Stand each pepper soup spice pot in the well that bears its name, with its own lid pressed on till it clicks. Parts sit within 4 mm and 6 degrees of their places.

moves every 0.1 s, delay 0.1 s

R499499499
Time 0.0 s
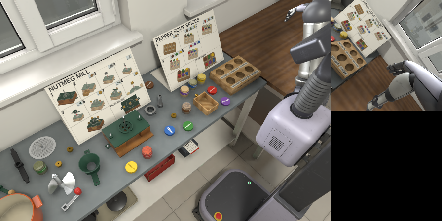C552 R651668510500600500434500575080t513490603i518589604m503590605r489590602e622611439

hold
Ri501500500r500491501
Rm501500500r500464495
Ri502500500m502500500r502446473
Rr502455456
Rr502478460
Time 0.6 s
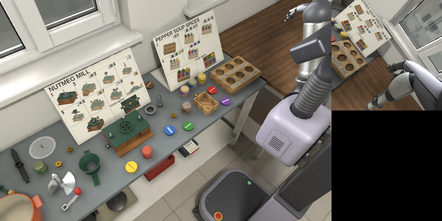C552 R651668510500600500434500575080t513490603i519589604m505590605r490544589e622611439

Rr501496477
hold
Rr500501497
B501502502
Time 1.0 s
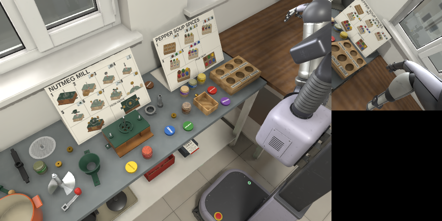C552 R651668510500600500434500575080t513489603i520589604m505590605r492533557e622611439

Rr500500499 B503508507
B506516514
B509524521
B512531528
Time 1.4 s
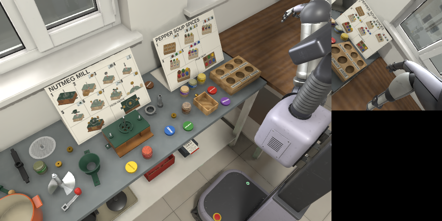C552 R643668510499600500431500573080t513489603i520589604m505590605r492534555e613611437

B514538534
B516545540
B518551545
B520556549
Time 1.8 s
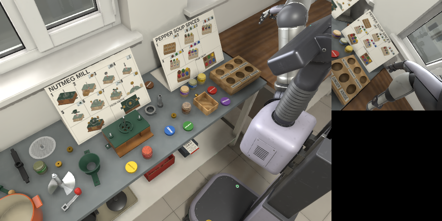C552 R610668505499600500424500565080t513489603i520589604m505590605r492534555e587611429

B522561553
B522564557
B523567559
B523568560
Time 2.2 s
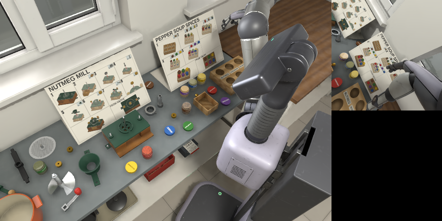C552 R561668492500600500415500552080t513489603i520589604m505590605r492534555e550611412

B524569561
B523568561
B523567559
B522565557
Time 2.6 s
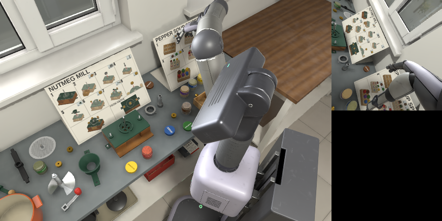C552 R511668468500600500407500536080t513489603i520589604m505590605r492534555e515611388

B521561554
B520557550
B519552546
B517546541
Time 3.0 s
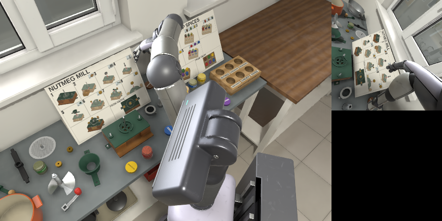C552 R472668440500600500402500521080t513489603i520589604m505590605r492534555e488611363

B514539535
B512533529
B509525522
B507517515
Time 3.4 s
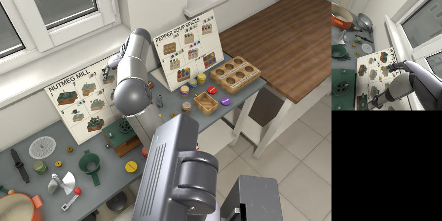C552 R449667419500600500401500512080t513489603i520589604m505590605r492534555e474611346

B504509508
hold
hold
hold
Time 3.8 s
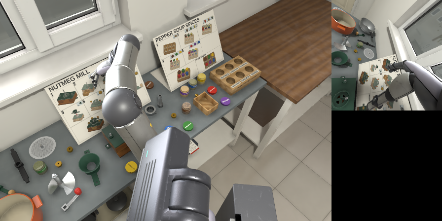C552 R444668415500600500400500509080t513489603i520589604m505590605r492534555e472611343

hold
hold
hold
hold
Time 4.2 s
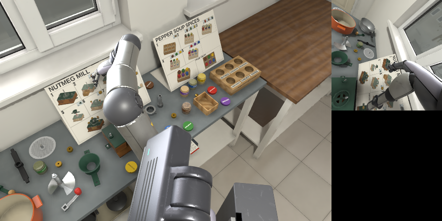C552 R445667415500600500400500510080t513489603i520589604m505590605r492534555e472611343

R494504496t500504501i500494501m500496500
R487509491500501500500t500510501i500492501m500490500
R475518485500502500500m500495500
R466525480500503500500i500495500m500495500
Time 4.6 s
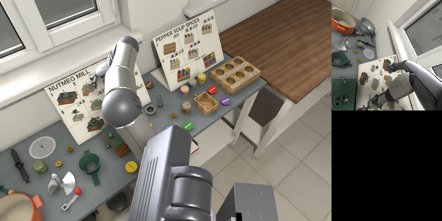C552 R441670413500600499401500511072t513498605i520581605m505582605r492534555e470612341

R458531475500503500500t500503500i500498500e476509481
R453535472500504500500t500511501i500494501m500493500r500500499
R451537471501505500500t500500501i500499500m500498500r500500501
R450538470500505500500t500498500m500499500
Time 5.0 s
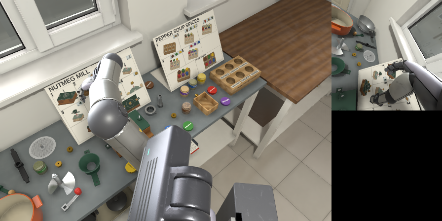C552 R425682404500600499401500515060t513505605i520577606m505578605r492534555e462615335

R451537471500505500500i500502499r500500501e474518481
R451537471500505500500e474521481
R451538471501506500500i500501500e474523481
R450538470501506501500e476524483
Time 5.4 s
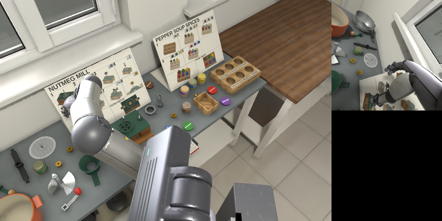C552 R408696394501600500402501521066t513500605i520579605m505579605r492534556e453622328

R451538470500506501500e477525484
R451538471500505501500e477528486
R451538471500505500500
R451538471500505500500
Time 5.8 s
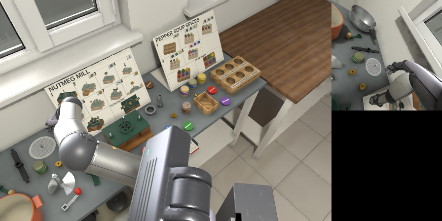C552 R390709385501600500404501528067t513499605i520579605m505579605r492534556e444632323

R451538471500505501500
R452538471501505501500
R455537473501505501500
R459535475e485541492
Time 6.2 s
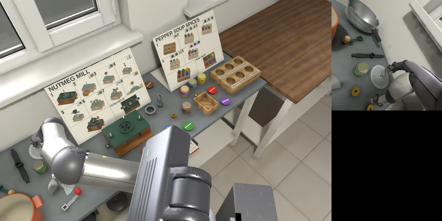C552 R373723375501600500406501534067t513499605i520579605m505579605r492534556e438644320

R469528481500503501500
R479521487
R489511492
hold
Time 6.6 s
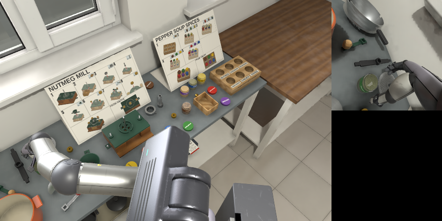C552 R364732370500600500407500536067t513499605i520579605m505579605r492534556e435654319

hold
hold
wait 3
R501497499
hold
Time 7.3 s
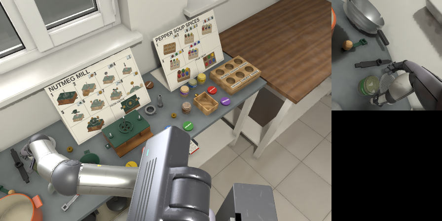C552 R364732370500600500407500536067t513499605i520579605m505579605r492534556e435654319

hold
hold
hold
R502506497
R503513494
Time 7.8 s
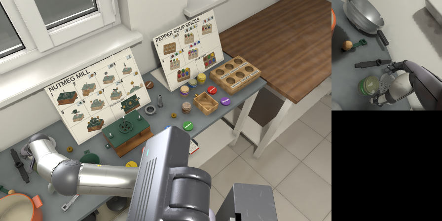C552 R364732370500600500407500536067t513499605i520579605m505579605r492534556e435654318

R503522494
R502524496
R501522499
R501517499
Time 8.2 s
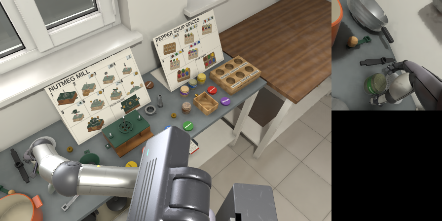C552 R364740368500600500407500536067t513499605i520579605m505579605r492534556e434658320

R501509499
R501504499
hold
hold
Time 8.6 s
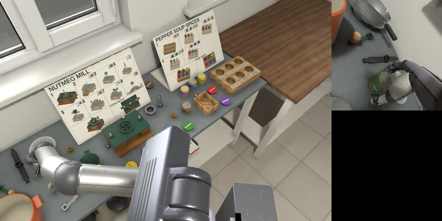C552 R364743368500600500407500536067t513499605i520579605m505579605r492534556e434659320

hold
Rt500508500i500492500m500492500
Rt500511500i500488500m500488500
Rt500511500i500489500m500488500
Rt500510500i500488500m500488500
Rt500510500i500490500m500493500
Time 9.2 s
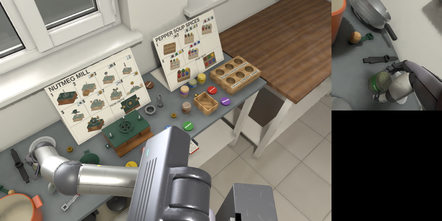C552 R364743368500600500407500536046t513509605i520568605m505568605r492534556e434659320

Rt500500499i500500499m500499500
Rt501516498i499495499m500495498r500500498
Rt503531492i499488497m500487495
Rt504540487i498481496m500482493r500500497
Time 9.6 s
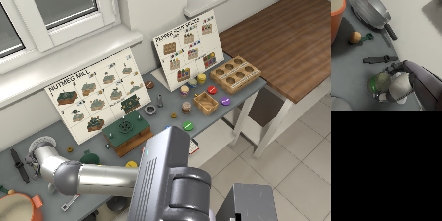C552 R364743368500600500407500536042t513511604i520566605m505566605r492534555e434659320

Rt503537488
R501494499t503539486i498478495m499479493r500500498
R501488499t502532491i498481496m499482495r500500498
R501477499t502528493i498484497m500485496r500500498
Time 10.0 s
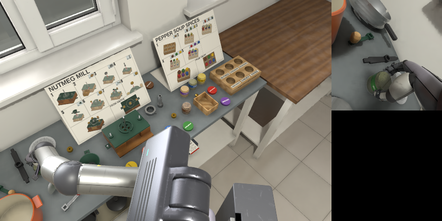C552 R364742368500600500407500536040t513512604i521566605m505565605r492534552e434658320

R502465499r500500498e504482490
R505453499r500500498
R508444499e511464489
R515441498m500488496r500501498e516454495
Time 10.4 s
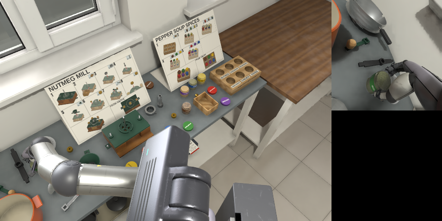C552 R365730368500600500407500536040t512512605i520565605m505563605r492534550e436650317

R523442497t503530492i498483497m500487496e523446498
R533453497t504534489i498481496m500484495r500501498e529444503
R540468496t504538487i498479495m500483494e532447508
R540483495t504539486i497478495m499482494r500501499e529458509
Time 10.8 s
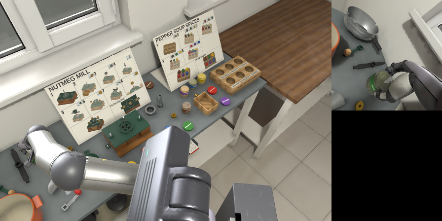C552 R373712368499600500407499537039t513512605i521565605m505563605r492535548e445631317

R533493495
R523498496r500501499
Rt504538487
Rt503531491i498482496m501486496r500501499
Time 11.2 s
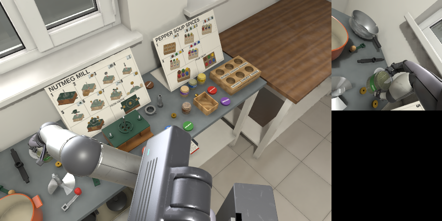C552 R384709366499600500407500536039t512513605i520566606m504563605r492536547e451623319

Rt503526494i499485497m501489497
Rt503525494
Rt502524494m501489497
Ri498486497m501490497 B500499498
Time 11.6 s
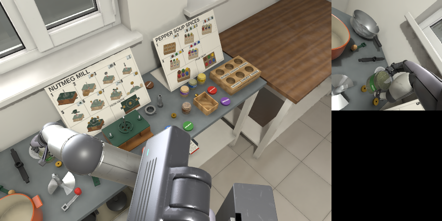C552 R384709366500600500407500536040t513512605i521566606m505563605r492537546e451623319

Rt502525494i498485497m500489497 B499495492
Rt502528493i498484497m500488497 B498490482
Rt503529492m500488496 B496484472
B495478464
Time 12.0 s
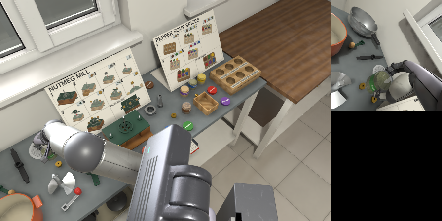C552 R388709373500600500408500540040t513512604i521565605m505563605r492537546e455623326

B493473455
B492469447
B491465440
B490462433
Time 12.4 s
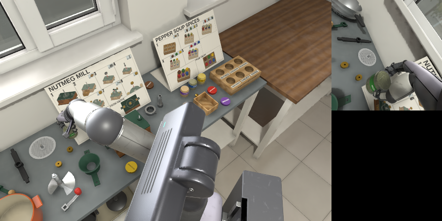C552 R407709402500600500415500552040t513512604i521565606m505563605r492537546e467623347

B488459428
B487456423
B487453420
B486452418
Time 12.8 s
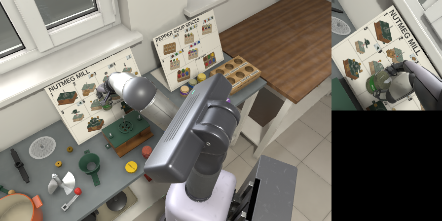C552 R443709440500600500428500569040t513512604i521565606m505563605r492537546e491623374

B486452417
B486452416
B486453417
B487454420
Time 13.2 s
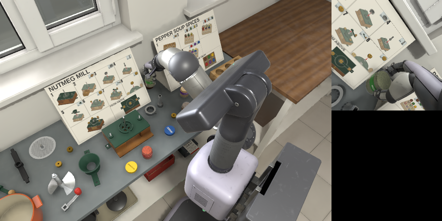C552 R493710472500600500447500585040t513512604i521565606m505563605r492537546e523623396

B488456423
B488458427
B489461433
Ri497483496 B491465440
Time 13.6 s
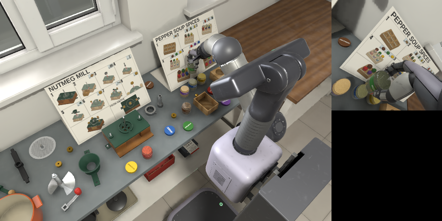C552 R544710490500600500467500594040t513512604i521565606m505563605r492537546e556623409

B492469447
B493474454
B495479462
B496484471
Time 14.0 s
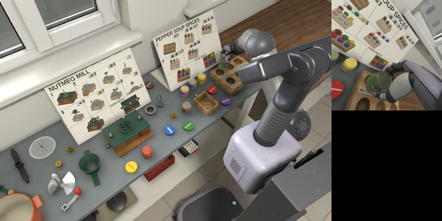C552 R581710496500600500482500598040t513512604i520565605m505563605r492537546e578623414

B497489481
B499494491
hold
hold
